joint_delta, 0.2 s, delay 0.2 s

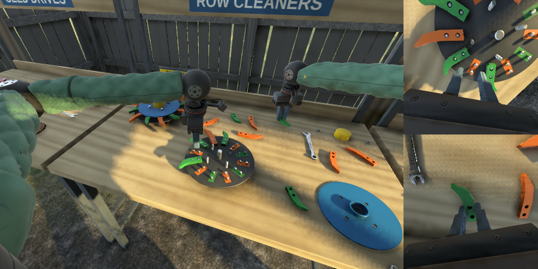R joints 99 25 -109 77 -78 77 27, 931 -97 43, 0 0 -100, -37 93 0, 19. L joints 85 55 -83 127 89 -94 -2, 607 200 87, -1 0 -100, -96 -27 1, 32. Torso joints 595. Base. Camera 146 29 515, 74 24 -63, 31 -95 0

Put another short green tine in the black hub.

R523514509575500514382481 L518471484401494507253500 B500500500
